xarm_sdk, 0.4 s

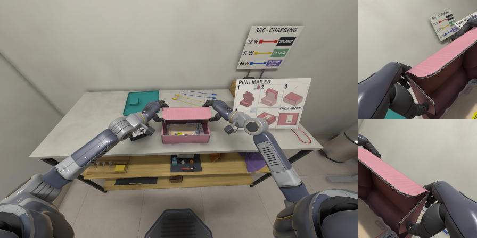R 561 -167 153, 46 43 -77, 71 34 62, 46, tips 16 16 124, 21 78 125, 4 77 125, -12 78 121, -28 80 109. L 565 55 153, 45 -45 -77, -71 35 -61, 47, tips 15 -16 125, 21 -78 125, 4 -78 125, -13 -78 121, -27 -80 109. Base. Camera 113 -3 589, 69 -3 -73, -4 -100 0
right.set_servo_cartesian([561.3, -167.2, 152.9, 141.5, -8.8, 122.1])
right.set_gripper_position(412)
right.move_thumb(16.0, 16.0, 123.6)
right.move_index(20.8, 78.0, 125.5)
right.move_middle(4.3, 77.0, 125.4)
right.move_ring(-12.1, 77.9, 121.2)
right.move_little(-27.6, 80.0, 108.9)
left.set_servo_cartesian([565.0, 54.8, 152.5, -141.5, -9.2, -123.4])
left.set_gripper_position(417)
left.move_thumb(15.4, -15.9, 124.9)
left.move_index(21.3, -78.3, 125.4)
left.move_middle(4.4, -77.6, 124.9)
left.move_ring(-12.8, -77.8, 121.4)
left.move_little(-27.4, -79.8, 109.1)
base.move(0.0, 0.0, 0.0)

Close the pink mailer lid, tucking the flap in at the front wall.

right.set_servo_cartesian([549.4, -171.1, 135.5, 132.1, -2.9, 123.4])
right.set_gripper_position(395)
right.move_thumb(16.8, 17.1, 124.6)
right.move_index(21.0, 75.0, 125.5)
right.move_middle(4.3, 77.1, 125.4)
right.move_ring(-12.1, 77.8, 121.2)
right.move_little(-27.6, 80.0, 108.8)
left.set_servo_cartesian([553.2, 58.7, 134.6, -132.7, -3.4, -124.4])
left.set_gripper_position(403)
left.move_thumb(16.6, -16.9, 123.9)
left.move_index(20.8, -75.6, 125.5)
left.move_middle(4.4, -77.8, 124.9)
left.move_ring(-12.8, -77.6, 121.4)
left.move_little(-27.5, -79.9, 109.1)
base.move(0.1, 0.0, 0.0)
